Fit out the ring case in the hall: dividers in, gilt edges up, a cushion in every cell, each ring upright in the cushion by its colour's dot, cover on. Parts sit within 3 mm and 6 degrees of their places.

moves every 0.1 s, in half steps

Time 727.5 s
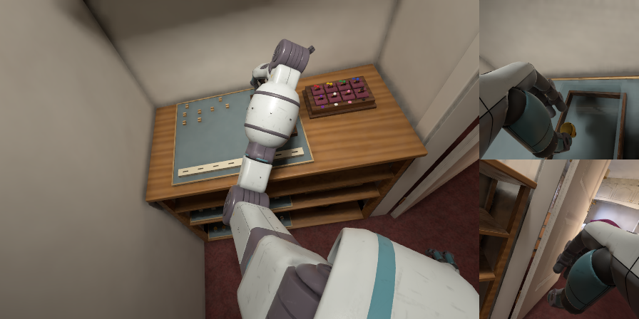C556 R612745289518582554557447562030t521533654i530583655m506583654e620680138 L493668429498600502572503430037t521471653i534414654m509414654e470667316

L500500500500498500500t500501500i500501500m501500500
L500500500t500498500i500501500m500501500
Lt500501500i500498500m500499500
L502502499i500501500m500501500
L504514498t500497500i500504500m500504500
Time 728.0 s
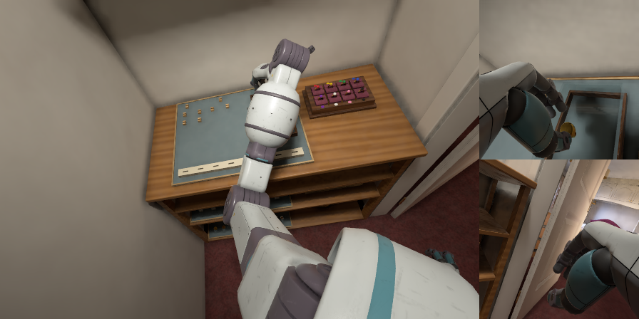C556 R612745289518582554557447562030t521533654i530583655m506583654e620680138 L493668429498600502572503431035t522470653i534415654m509415654e470667316

L505528498501502502500
L504534498t500496500i500504500m500504500
L500528500500500500500t500497500i500504500m500504500
L500516500t500502500i500504500m500504500
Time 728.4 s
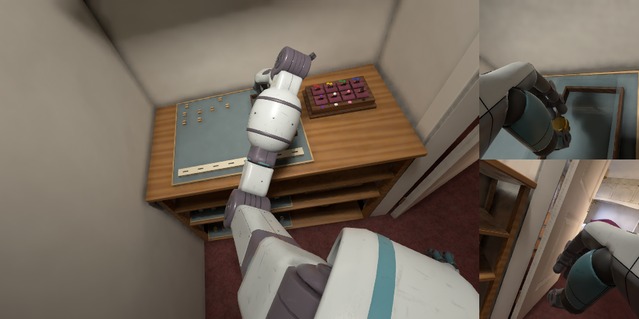C556 R612745289518582554557447562030t521533654i530583655m506583654e620680138 L494674429498600503572504430027t522467653i534420654m509420654e470669314

Li500504500m500504500
Li500504500m500504500
Li500504500m500504500
Li500505500m500504500
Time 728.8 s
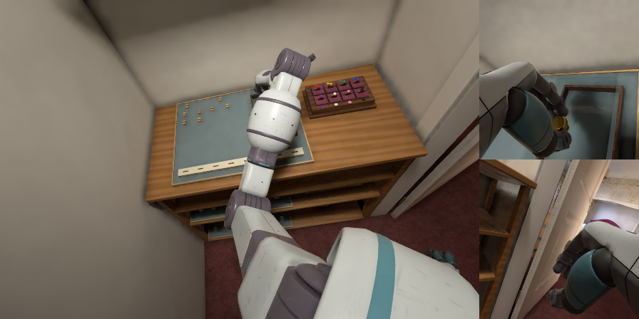C556 R612745289518582554557447562030t521533654i530583655m506583654e620680138 L494675429498600502572503431023t522469653i534426655m509425654e471669313

Li500505500m500505500
L500500500t500494499i499502499m500502499
Lt501482496i498507497m499506496
Lt502471492i497512495m499511494
Lt503469491i498514495m499513494
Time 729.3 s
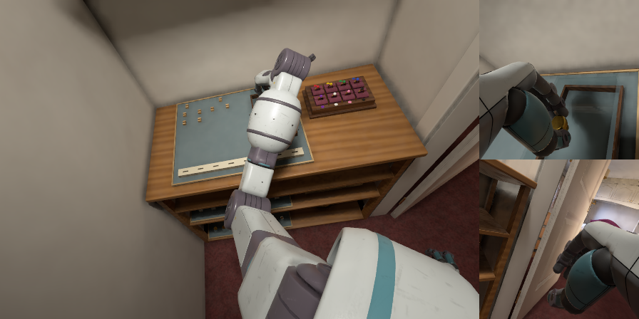C556 R612745289518582554557447562030t521533654i530583655m506583654e620680138 L494675429498600502572503431018t521466653i533427654m509427654e471669313

Lt503470490i498516494m499514494
Lt503470490
hold
L501496502
L510478502500508500500
L519458504500518500500
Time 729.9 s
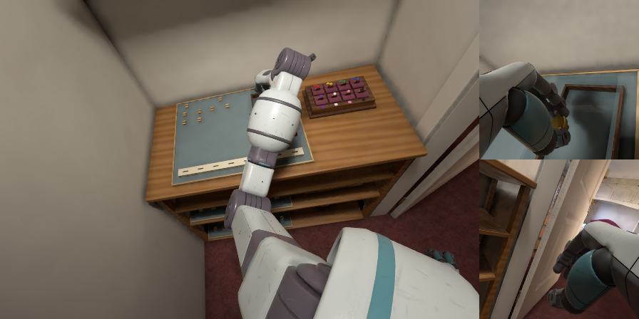C556 R612745289518582554557447562030t521533654i530583655m506583654e620680138 L494674429498600502571503429017t521465653i535428654m509427654e471669314

L531446506500528500500
L540444506500534500500
L545444508500538500500
L545446508500538500500
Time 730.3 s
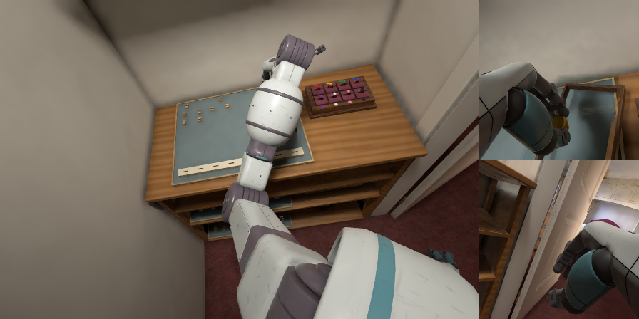C556 R612745289518582554557447562030t521533654i530583655m506583654e620680138 L502663431498600503552503415017t521465653i535428654m509427654e469665318

L547450507499538498500e493478523
L550456509499538498500e495478522
L552462510501538497500
L555470511501538497500
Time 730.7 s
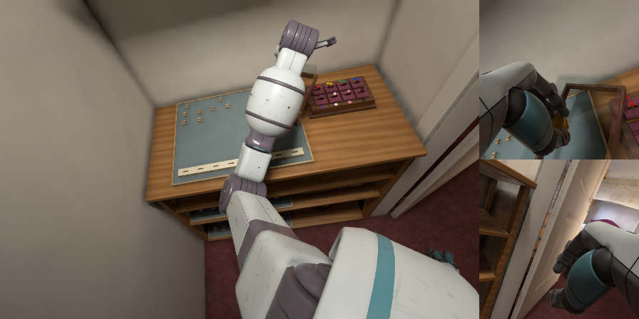C556 R612745289518582554557447562030t521533654i530583655m506583654e620680138 L513654433499600503527503404017t521465653i535428654m509427654e469660323

L558478512499538498500
L560482513499536498500
L565490513501536497500
L567494514501538497500
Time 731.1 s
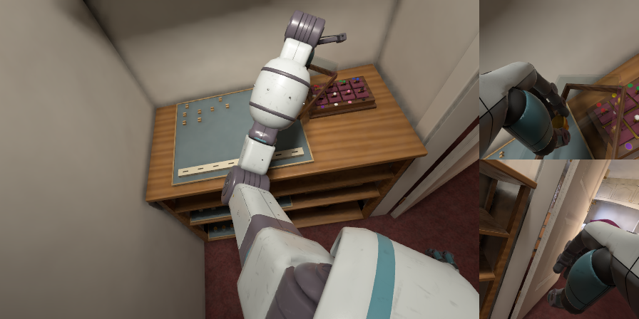C556 R612745289518582554557447562030t521533654i530583655m506583654e620680138 L526651436500600503500503400017t521465653i535428654m509427654e472657327

L567498512499538498500
L567496514499538498500
L570498515501538497500
L572498514501538497500
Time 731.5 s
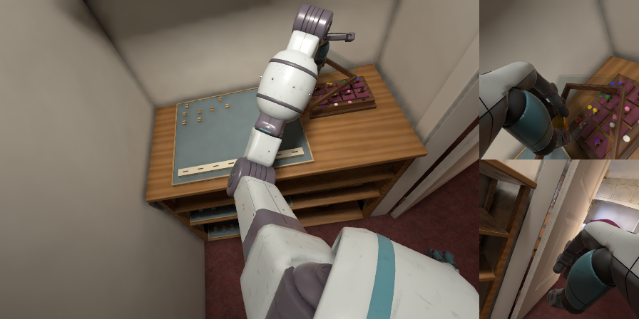C556 R612745289518582554557447562030t521533654i530583655m506583654e620680138 L540651439500600502472502404017t521465653i535428654m509427654e476654332

L571504512499538498500
L567510514499538498500
L558516513501538497500
L551522510501538497500
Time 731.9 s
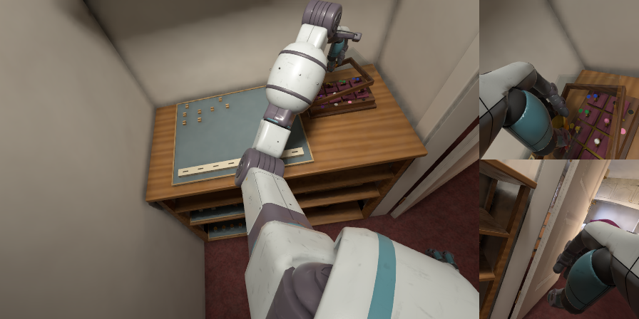C556 R612745289518582554557447562030t521533654i530583655m506583654e620680138 L554653441501600501447501415017t521465653i535428654m509427654e483651336

L545532508501536497500
L540542506499534498500
L528544505499524498500
L517538503
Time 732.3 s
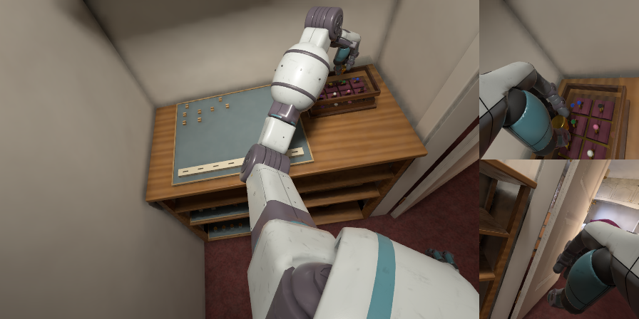C556 R612745289518582554557447562030t521533654i530583655m506583654e620680138 L562661443502600501429502430017t521465653i535428654m509427654e486650338

L506524499
Lt505470490i496515494
hold
hold
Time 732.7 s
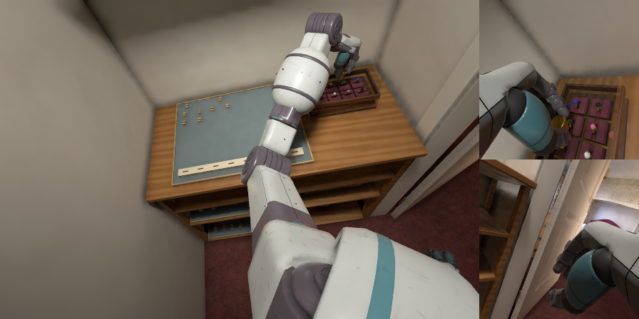C556 R612745289518582554557447562030t521533654i530583655m506583654e620680138 L563665443502600501428502430017t521465653i534428654m509427654e487651337

hold
L500500500500498500500
L499500498498496501500
L498500496498496501500
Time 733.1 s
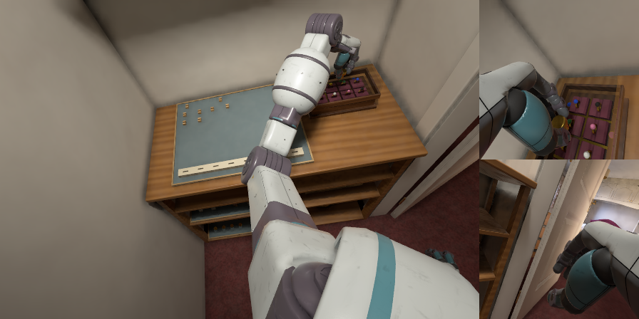C556 R612745289518582554557447562030t521533654i530583655m506583654e620680138 L563665443502600500429501429017t522465653i534428654m509428654e487652337

L498498496498496501500
L499502498
L500506500
L500508500
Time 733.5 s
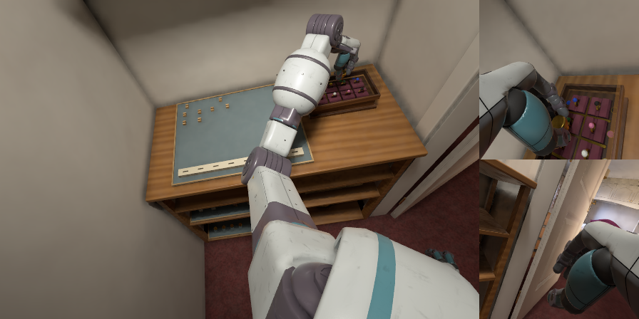C556 R612745289518582554557447562030t521533654i530583655m506583654e620680138 L562666442502600499431501428017t522465653i534428654m509428654e487652336

L500508500
L500508500
L499508498
L499508498
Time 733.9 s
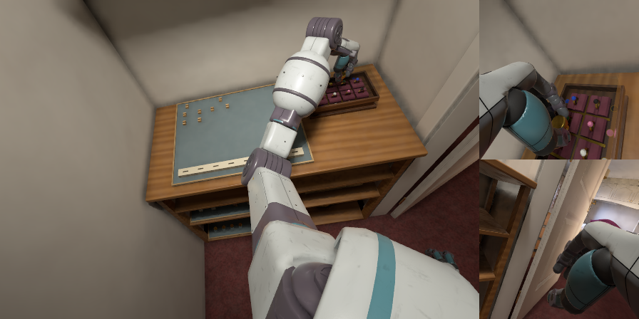C556 R612745289518582554557447562030t521533654i530583655m506583654e620680138 L562669443502600499430501428017t521465653i534428654m509428654e487653336

L500508500
L500510500
L502510499
L501508497
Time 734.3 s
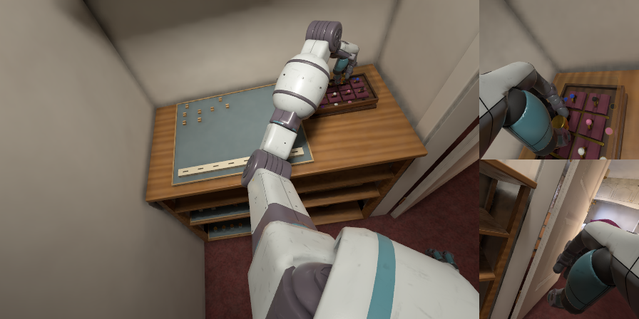C556 R612745289518582554557447562030t521533654i530583655m506583654e620680138 L562671443502600499430501428017t521465653i534428654m509428654e487653335

L499506498
L500506500
L500508500
L500508500
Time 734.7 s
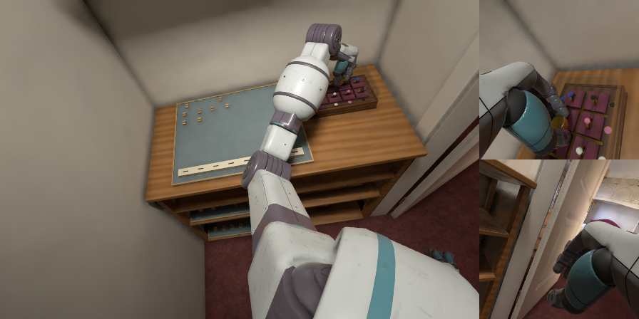C556 R612745289518582554557447562030t521533654i530583655m506583654e620680138 L562673443502600499430501428017t521465653i534428654m509428654e487654334

L500506500
L500502500
hold
hold
L500504500500498500500t502484496i498508498m500507498
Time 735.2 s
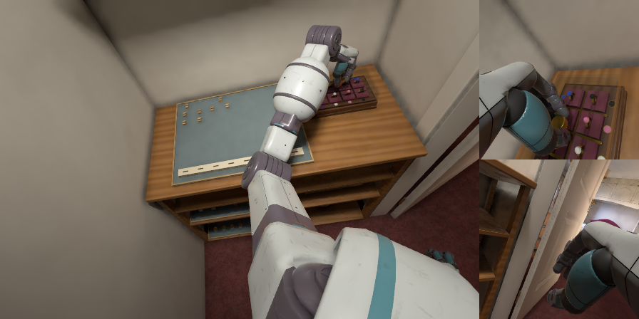C556 R612745289518582554557447562030t521533654i530583655m506583654e620680138 L562674443502600499431501428017t521465653i534428654m509428654e487654334

Lt500499500i500501500m500501500
L500504500500500500500t500501500i500499500m500499500
L500504500
Lt500500499i500499500m500499500
Lt500501500i500499500m500499500
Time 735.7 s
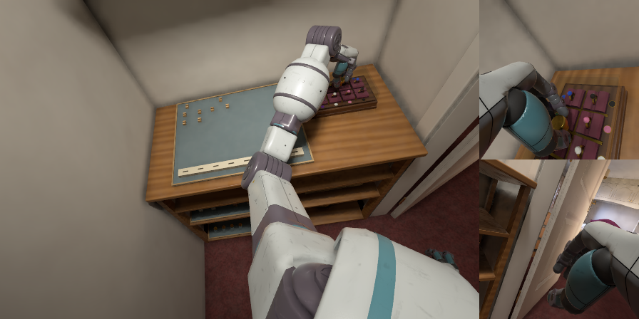C556 R612745289518582554557447562030t521533654i530583655m506583654e620680138 L562674443502600500431501428021t521468653i534426655m509426654e487655334

Lt500504500i500495500m500495500
L500496500t500507500i500487499m500487500
L499472498t500509500i499486500m500484500
L498444495t500509500i499487500m500486500
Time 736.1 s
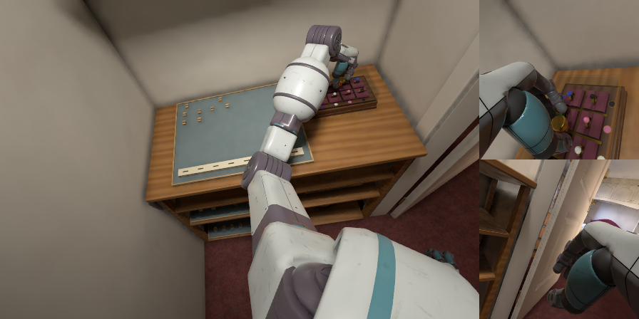C556 R612745289518582554557447562030t521533654i530583655m506583654e620680138 L562673442502600499431501428040t521474653i534414654m509414654e487654335

L487422482t500509500i500490500m500490500
L476416465t500505500i500493500
L460430444t500502500
L449450424t500499500
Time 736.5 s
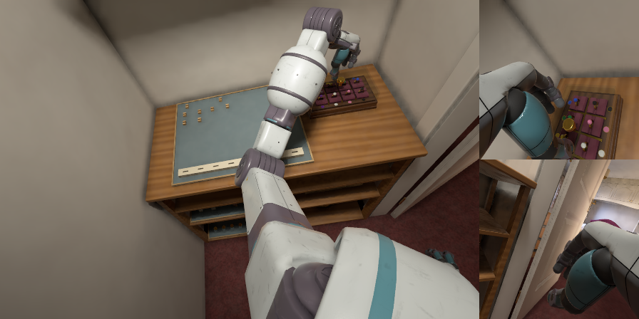C556 R612745289518582554557447562030t521533654i530583655m506583654e620680138 L558656435502600500431501428057t521482653i534404654m509404654e481652335

L442468414
L439472413
L439476413e437518456
L444478418e444516457
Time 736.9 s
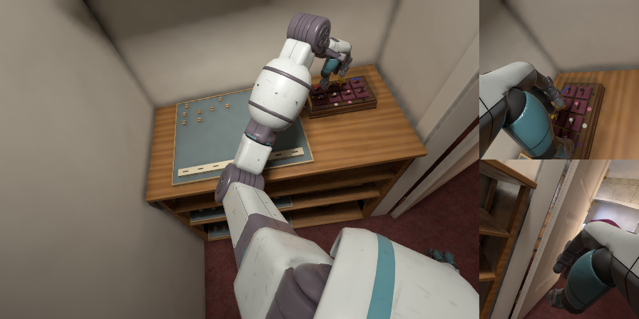C556 R612745289518582554557447562030t521533654i530583655m506583654e620680138 L545650417502600501431502428056t521481653i533404654m509404654e466656326

L458484435e457510467
L470490457e470504481
L484496479
L495500494
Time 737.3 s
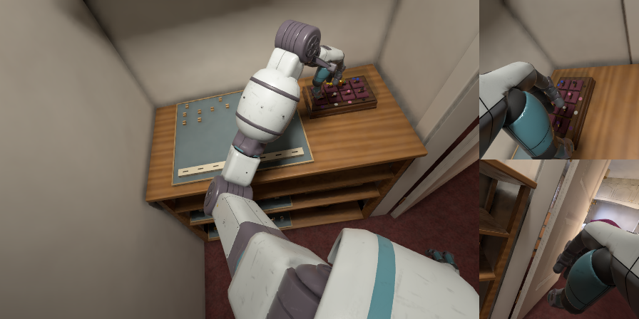C556 R611745289518582554557447562030t521533654i530583655m506583654e620680138 L539647407502600500431502428056t521481653i533404654m509404654e459658320

hold
hold
hold
hold
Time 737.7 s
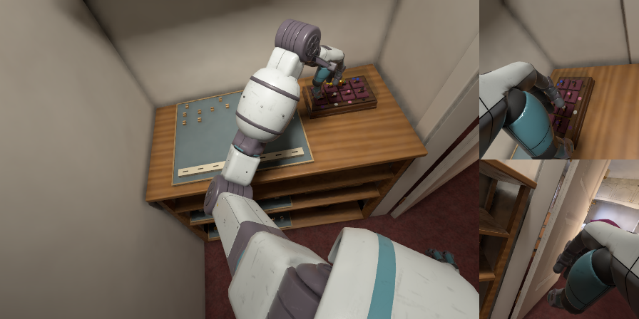C556 R612745289518582554557447562030t521533654i530583655m506583654e620680138 L539647407502600500431501428056t521481653i533404654m509404654e459658321

hold
hold
hold
hold
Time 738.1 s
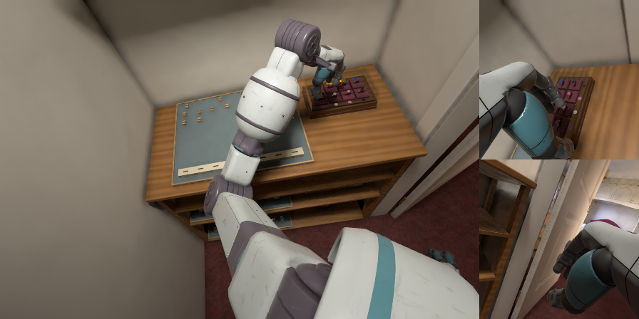C556 R612745289518582554557447562030t521533654i530583655m506583654e620680138 L539647407502600500431501428056t521481653i533404654m509404654e459658321

hold
hold
hold
hold
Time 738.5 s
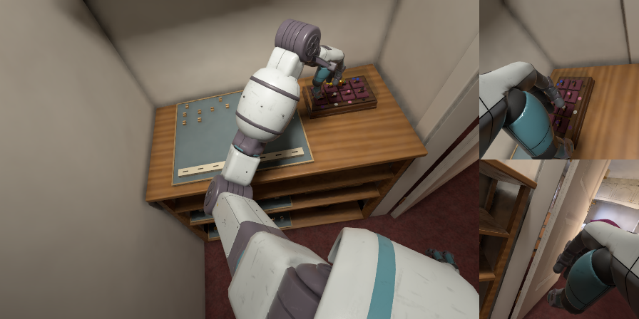C556 R612745289518582554557447562030t521533654i530583655m506583654e620680138 L539647407502600500431501428056t521481653i533404654m509404654e459658321

done
